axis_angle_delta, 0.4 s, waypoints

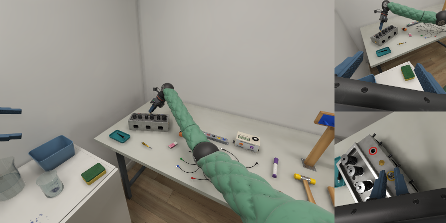R 1088 -98 93, 22 52 -82, 70 -67 -23, 17. L 687 417 328, 45 -81 -39, -88 -33 -33, 110. Camera 152 -14 635, 84 -18 -51, -21 -98 1

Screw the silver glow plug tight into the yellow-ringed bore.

right position: 0.0 0.2 -0.6; rotation: 0.25 -0.07 0.96 15.6
left position: 0.0 0.1 0.0
